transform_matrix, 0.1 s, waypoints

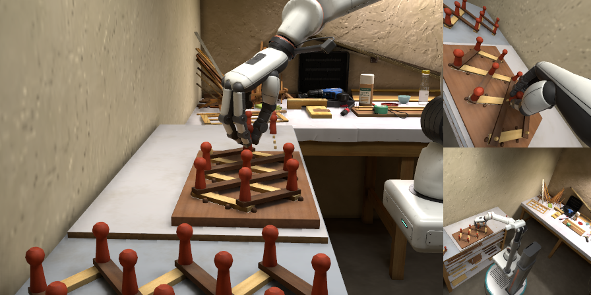R 545 144 103, 6 0 -100, 87 50 5, 4, tips 21 53 176, 34 78 178, 9 80 178, -14 60 80, -31 60 72. Base. Camera 543 1244 363, 5 -97 -25, -100 -6 -1
matrix: -0.495 0.867 0.056 0.545 0.868 0.496 -0.003 0.144 -0.030 0.048 -0.998 0.103; gripper: 0.004; thumb: 0.021 0.053 0.176; index: 0.034 0.078 0.178; middle: 0.009 0.080 0.178; ring: -0.014 0.060 0.080; little: -0.031 0.060 0.072
base: 0.000 0.000 0.000

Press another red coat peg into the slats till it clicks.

matrix: -0.496 0.866 0.060 0.545 0.868 0.497 0.007 0.149 -0.023 0.056 -0.998 0.101; gripper: 0.000; thumb: 0.024 0.079 0.166; index: 0.030 0.064 0.173; middle: 0.008 0.068 0.172; ring: -0.014 0.061 0.080
